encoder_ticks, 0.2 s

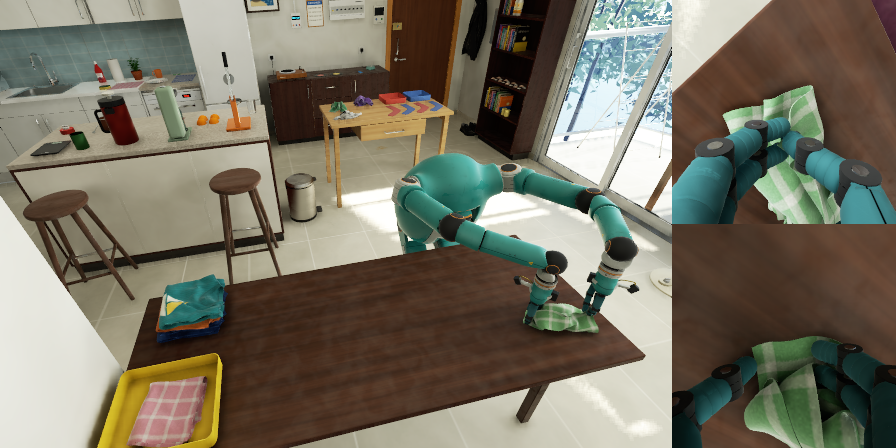R joints 129 26 -90 49 105 -85 -78, 631 19 23, -1 1 -100, -62 79 1, 44, tips 0 -30 145, 12 30 146, -12 32 148. L joints 122 53 -78 60 -82 85 -7, 685 178 63, 9 -9 -99, 74 -66 13, 0, tips 0 6 146, 12 -3 147, -12 -3 147. Torso joints 315. Base. Camera 1253 -731 959, -81 14 -58, 20 98 -5
3515,2344,1026,2611,3247,1082,1159,44,0,-30,145,12,30,146,-12,32,148,3432,2649,1159,2736,1114,3019,1968,0,0,6,146,12,-3,147,-12,-3,147,315,0,0,2048

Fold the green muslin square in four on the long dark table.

3521,2346,1034,2615,3243,1070,1122,45,0,-30,145,12,29,147,-12,32,148,3432,2648,1159,2736,1115,3020,1968,0,0,-9,138,12,9,141,-12,9,142,315,0,0,2048
